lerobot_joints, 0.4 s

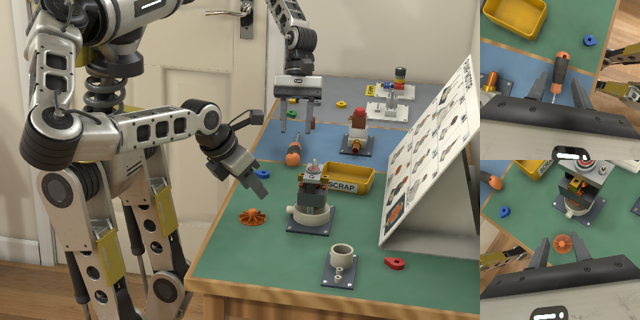R joints 56 55 -81 124 -125 50 14, 390 -92 74, 30 49 -82, 85 -52 0, 42. L joints 85 80 -114 123 -89 41 -36, 346 236 70, 16 -47 -87, -95 -32 0, 46. Torso joints 471. Base. Camera 944 -1324 753, -39 82 -42, 90 43 1
{"right_j1.pos": 55.8, "right_j2.pos": 54.8, "right_j3.pos": -81.5, "right_j4.pos": 123.7, "right_j5.pos": -124.8, "right_j6.pos": 50.1, "right_j7.pos": 13.5, "right_grip.pos": 38, "left_j1.pos": 85.2, "left_j2.pos": 79.9, "left_j3.pos": -114.1, "left_j4.pos": 122.9, "left_j5.pos": -88.9, "left_j6.pos": 40.5, "left_j7.pos": -36.2, "left_grip.pos": 42, "t1.pos": 471.2, "forward.pos": 0.0, "left.pos": 0.0, "turn_left.pos": 0.0}

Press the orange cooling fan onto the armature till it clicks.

{"right_j1.pos": 52.6, "right_j2.pos": 53.3, "right_j3.pos": -84.5, "right_j4.pos": 119.7, "right_j5.pos": -129.5, "right_j6.pos": 45.6, "right_j7.pos": 13.6, "right_grip.pos": 25, "left_j1.pos": 85.2, "left_j2.pos": 79.9, "left_j3.pos": -114.1, "left_j4.pos": 122.9, "left_j5.pos": -88.9, "left_j6.pos": 40.5, "left_j7.pos": -36.2, "left_grip.pos": 42, "t1.pos": 471.3, "forward.pos": -0.2, "left.pos": 0.0, "turn_left.pos": 0.0}
